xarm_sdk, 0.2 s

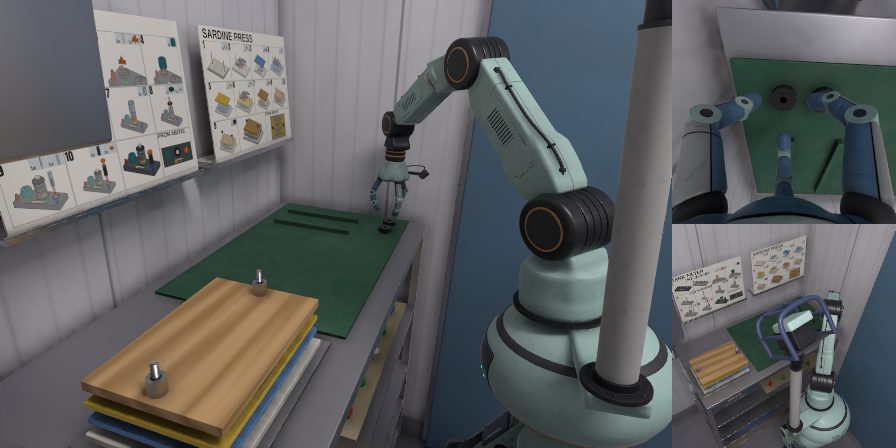R 384 -404 969, 1 0 -100, 44 90 0, 59, tips 0 -37 147, 33 19 146, -32 19 147. Base. Camera 123 815 1381, 31 -88 -36, -94 -35 4
arm.set_servo_cartesian([384.3, -404.5, 968.6, -180.0, 0.3, 154.1])
arm.set_gripper_position(355)
arm.move_thumb(0.0, -37.4, 146.9)
arm.move_index(32.9, 19.3, 146.4)
arm.move_middle(-32.3, 18.8, 146.7)
base.move(0.0, 0.0, 0.0)

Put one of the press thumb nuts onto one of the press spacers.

arm.set_servo_cartesian([383.9, -404.7, 952.6, -179.9, 0.4, 154.0])
arm.set_gripper_position(356)
arm.move_thumb(0.0, -37.5, 146.9)
arm.move_index(33.0, 19.3, 146.4)
arm.move_middle(-32.7, 18.5, 146.7)
base.move(0.1, 0.0, 0.0)
